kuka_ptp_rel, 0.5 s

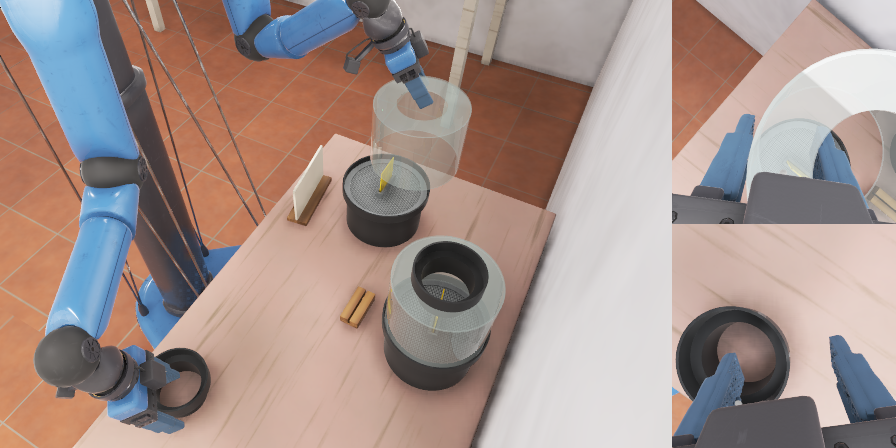R joints 67 -2 96 20 -98 -99, 279 -488 906, 28 20 -94, 57 -82 0, 74. L joints -17 6 123 -18 -103 29, 516 155 1115, 48 17 -86, 34 -94 1, 48. Torso joints 831. Base. Camera 634 -689 1728, -21 60 -77, 94 33 0

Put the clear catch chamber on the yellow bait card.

R: PTP_REL {A1 -0.10, A2 0.06, A3 -0.11, A4 -0.03, A5 0.06, A6 0.08}
L: PTP_REL {A1 -3.76, A2 -6.38, A3 5.52, A4 -1.38, A5 -0.45, A6 3.01}
L: GRIP(32.0)
